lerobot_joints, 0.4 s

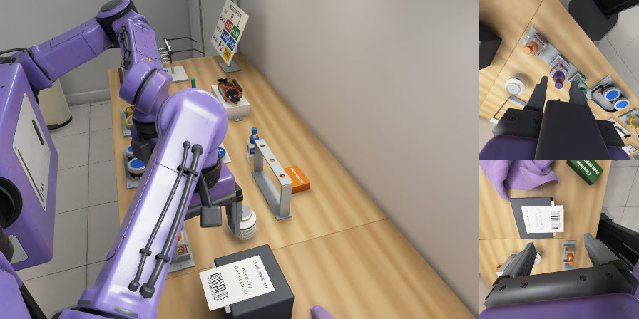R joints 91 74 113 127 52 139 85, 378 -272 187, 0 0 -100, -99 -12 0, 94. L joints 110 11 87 106 -38 -104 -24, 348 -62 143, 0 0 -100, -49 87 0, 45. Torso joints 653. Base. Camera 308 -641 626, 27 74 -61, 94 -35 -1
{"right_j1.pos": 91.0, "right_j2.pos": 73.8, "right_j3.pos": 112.8, "right_j4.pos": 127.1, "right_j5.pos": 51.5, "right_j6.pos": 139.3, "right_j7.pos": 85.4, "right_grip.pos": 100, "left_j1.pos": 109.7, "left_j2.pos": 11.2, "left_j3.pos": 87.5, "left_j4.pos": 106.3, "left_j5.pos": -38.3, "left_j6.pos": -103.9, "left_j7.pos": -24.2, "left_grip.pos": 47, "t1.pos": 653.1, "forward.pos": 0.0, "left.pos": 0.0, "turn_left.pos": 0.0}

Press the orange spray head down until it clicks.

{"right_j1.pos": 90.8, "right_j2.pos": 73.8, "right_j3.pos": 112.8, "right_j4.pos": 127.2, "right_j5.pos": 51.6, "right_j6.pos": 139.1, "right_j7.pos": 85.5, "right_grip.pos": 100, "left_j1.pos": 106.5, "left_j2.pos": 11.1, "left_j3.pos": 85.3, "left_j4.pos": 107.5, "left_j5.pos": -43.6, "left_j6.pos": -100.9, "left_j7.pos": -24.6, "left_grip.pos": 47, "t1.pos": 653.8, "forward.pos": 0.0, "left.pos": 0.0, "turn_left.pos": 0.0}
